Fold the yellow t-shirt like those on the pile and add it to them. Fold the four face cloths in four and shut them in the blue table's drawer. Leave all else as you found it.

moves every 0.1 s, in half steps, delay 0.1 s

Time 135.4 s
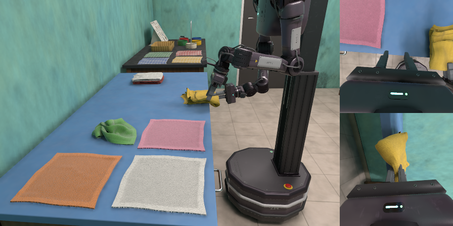C524 R555628593401514494486401499009e646573651 L541606533463593504511500599044e637573540

Le492500456
Le495498462
Le499498464
Le498494446
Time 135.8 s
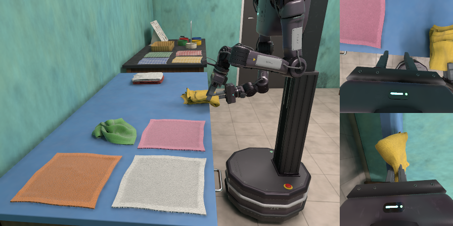C524 R555628593401514494486401499009e646573651 L541607533463593504511500599044e636572531

Le497490431
Le494486430
Le494482430
Le493478431
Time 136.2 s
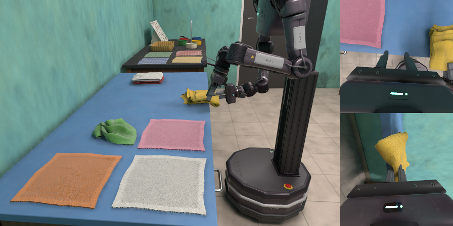C524 R555628593401514494486401499009e646573651 L541607533463593504511500599044e636569516

Le491474432
Le489472433
Le487468434
Le485464438
